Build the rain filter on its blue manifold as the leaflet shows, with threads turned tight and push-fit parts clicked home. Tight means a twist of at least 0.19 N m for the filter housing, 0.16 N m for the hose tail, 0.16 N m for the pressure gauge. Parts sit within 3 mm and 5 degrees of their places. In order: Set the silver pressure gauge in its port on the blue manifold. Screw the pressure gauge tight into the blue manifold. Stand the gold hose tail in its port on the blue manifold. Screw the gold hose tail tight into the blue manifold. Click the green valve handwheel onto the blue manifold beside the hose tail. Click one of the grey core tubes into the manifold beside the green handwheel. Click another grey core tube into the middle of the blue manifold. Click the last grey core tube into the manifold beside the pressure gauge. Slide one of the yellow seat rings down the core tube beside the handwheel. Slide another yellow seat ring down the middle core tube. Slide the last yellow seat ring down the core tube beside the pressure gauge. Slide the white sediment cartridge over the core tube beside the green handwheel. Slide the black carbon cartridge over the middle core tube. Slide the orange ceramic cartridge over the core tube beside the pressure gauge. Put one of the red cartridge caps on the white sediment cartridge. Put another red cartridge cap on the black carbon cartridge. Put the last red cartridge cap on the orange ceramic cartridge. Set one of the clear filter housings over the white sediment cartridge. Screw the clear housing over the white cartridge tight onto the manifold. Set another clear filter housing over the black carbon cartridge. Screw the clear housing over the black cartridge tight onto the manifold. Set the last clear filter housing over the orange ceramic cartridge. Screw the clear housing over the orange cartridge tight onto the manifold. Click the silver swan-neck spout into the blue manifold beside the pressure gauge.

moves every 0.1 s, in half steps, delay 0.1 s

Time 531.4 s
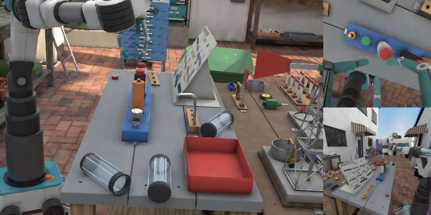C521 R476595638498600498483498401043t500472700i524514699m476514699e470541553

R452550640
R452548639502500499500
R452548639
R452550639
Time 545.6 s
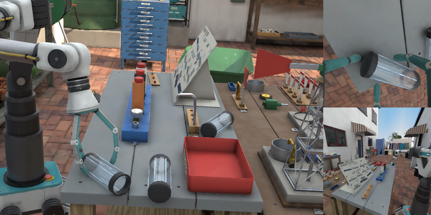C521 R461635489522595476563468429083t500452699i542524699m458524699e356558517

R500498502
hold
hold
hold
R501498502
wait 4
Rt500506500i495497500m505497500
Rt500511500i490495500m510495500
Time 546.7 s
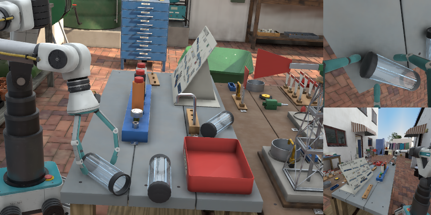C521 R461636489522595476563468429083t500452699i542524699m458524699e356558517

Rt500512500i490494500m511494500
Rt500511500i490494500m510494500
Rt500506499i493496499m507496499
Rt500515497i480488495m520489495
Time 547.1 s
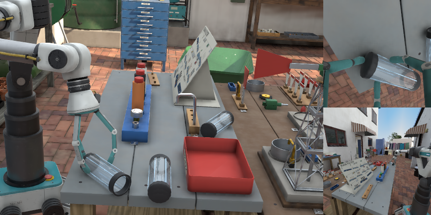C521 R461636489522595476563468429060t500464699i532518699m469518699e356558517

Rt500525493i468481489m532481489
Rt500526492i466480488m534481488
R500486502t500524493i466481489
R500468502t500523494
R499440504m533481489e507490498
R500412506e505480497
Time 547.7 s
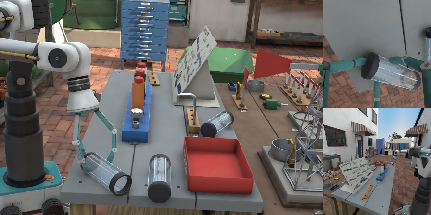C521 R461633489522595476563468429057t500466698i531518699m469518699e356556517

R505392522506502500500e507478496
R509386548515506500500e518476492
R514394576527510499500e527484490
R518406600535514499500i466482489e536490489
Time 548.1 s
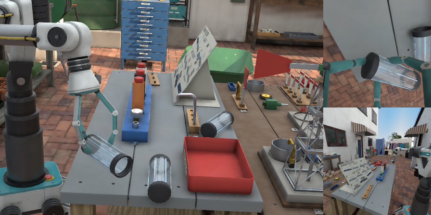C521 R462618493522596480562471427057t500466698i531518699m469518699e357553516

R523418613541516500500e536498487
R523426621543518501500e543500486
R522430623543518501500e545502487
R522432623543518503500t500522495m534482489e545504487
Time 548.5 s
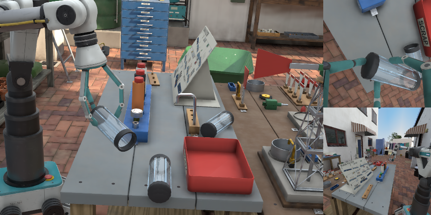C521 R465605511521598499555487417057t500467698i531519699m469518699e363552515

R522430623545518503500e549504488
R523432621544518505500e549504488
R523432621544518505500e552506489
R523432621544518507500
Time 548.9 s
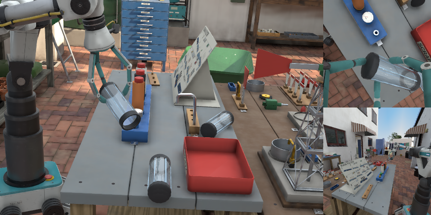C521 R469595532520596520546509412057t500467698i531519699m469518699e370552513

R522432623543518509500
R522432623545516509500i466482488m535483488
R522434623545516509500
R520434623545516511500
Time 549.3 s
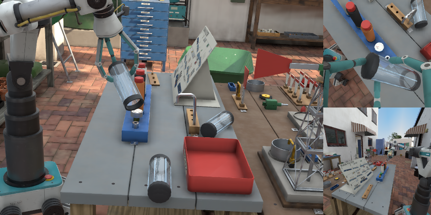C521 R473584552519590540536532412057t500467698i531519699m469518699e378552511

R520434623545516511500
R520436623544516513500e550510496
R522436625544514513500
R522436623544514515500
